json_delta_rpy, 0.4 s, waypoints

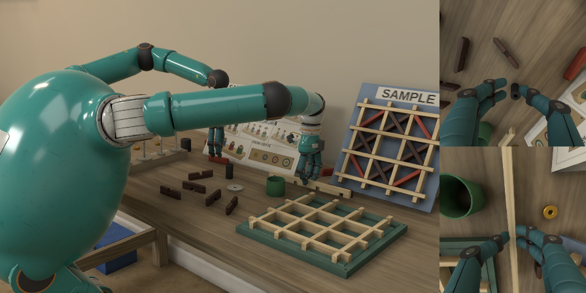R 624 -330 824, -1 0 -100, 99 13 -1, 6, tips 0 -12 145, 12 11 146, -12 11 146. L 492 -54 875, 0 0 -100, 82 58 0, 19, tips 0 19 145, 12 -18 146, -12 -18 146. Base. Camera -456 -1179 1320, 62 73 -28, 76 -65 0

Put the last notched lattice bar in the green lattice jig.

{"right": {"position": {"x": -23.6, "y": -58.7, "z": 50.0}, "rotation": {"roll": -0.4, "pitch": 0.1, "yaw": 0.2}, "grip": 0.00, "thumb": {"thumb_x": 0.0, "thumb_y": 22.7, "thumb_z": -12.4}, "index": {"index_x": 0.0, "index_y": -20.8, "index_z": -9.9}, "middle": {"middle_x": 0.0, "middle_y": -17.8, "middle_z": -8.8}}, "left": {"position": {"x": 0.1, "y": 0.1, "z": 0.3}, "thumb": {"thumb_x": 0.0, "thumb_y": 0.1, "thumb_z": 0.0}, "index": {"index_x": 0.0, "index_y": 0.2, "index_z": -0.1}, "middle": {"middle_x": 0.0, "middle_y": 0.3, "middle_z": -0.1}}, "base": {"forward": 0.0, "left": -0.4, "turn_left": 0.0}}
